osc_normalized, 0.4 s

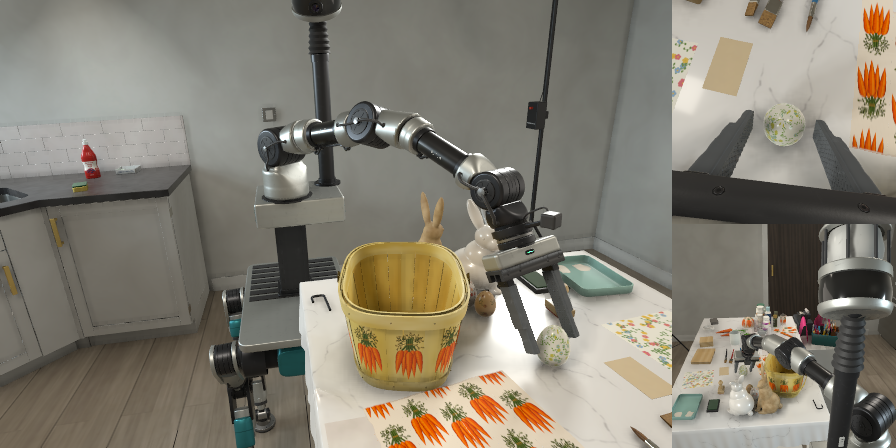R 732 418 45, 46 19 -87, 20 -97 -10, 74. Camera 1286 -13 489, -93 12 -34, 14 99 -5

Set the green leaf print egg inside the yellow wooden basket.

[0.026, 0.014, -0.053, -0.013, -0.005, -0.002, -0.08]
